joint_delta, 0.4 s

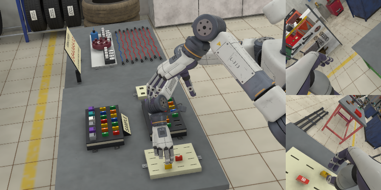R joints 83 23 -100 86 110 -48 -44, 515 38 923, 0 0 -100, -11 99 0, 16, tips 15 31 125, 24 62 125, 6 62 125, -10 40 66, -22 39 59. L joints 129 58 -82 96 92 -100 39, 500 304 1366, 0 0 -100, -100 0 0, 96, tips 15 12 123, 21 -106 124, 4 -106 125, -13 -107 122, -28 -104 102. Torso joints 735. Base. Camera 563 1287 1922, 2 -87 -49, -100 2 -8

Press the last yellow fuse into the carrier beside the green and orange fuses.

R472493491481493519477500t500500500i500500500m500500500r500500500l501500500 L499502500502500501500500 T501 B500500500
